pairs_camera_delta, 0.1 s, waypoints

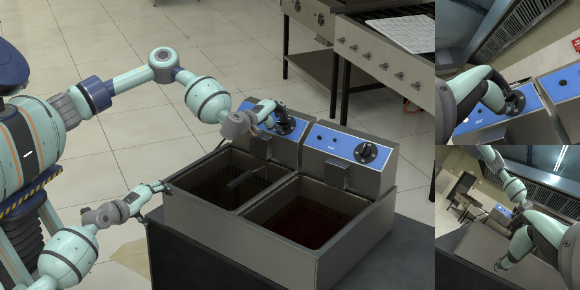R -177 171 1763, 45 40 80, 47 -87 16, 88, tips 15 -5 124, 21 98 126, 4 98 126, -13 98 122. L 200 -72 1962, 57 39 72, -36 91 -21, 25, tips 15 -27 124, 21 -68 126, 4 -67 125, -13 -67 121. Camera 1153, -3 -88 -48

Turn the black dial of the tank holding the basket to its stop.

R: position x=+1 y=+0 z=+0 rotation rx=+0.0 ry=+0.2 rz=+0.1 grip=-1 thumb thumb_x=+0 thumb_y=+0 thumb_z=+0 index index_x=+0 index_y=-2 index_z=+0 middle middle_x=+0 middle_y=+0 middle_z=+0 ring ring_x=+0 ring_y=+0 ring_z=+0 | L: position x=-20 y=-25 z=-36 rotation rx=-0.6 ry=-0.2 rz=-0.6 grip=+22 thumb thumb_x=+0 thumb_y=+13 thumb_z=+0 index index_x=+0 index_y=-11 index_z=-1 middle middle_x=+0 middle_y=-11 middle_z=+0 ring ring_x=+0 ring_y=-13 ring_z=+0
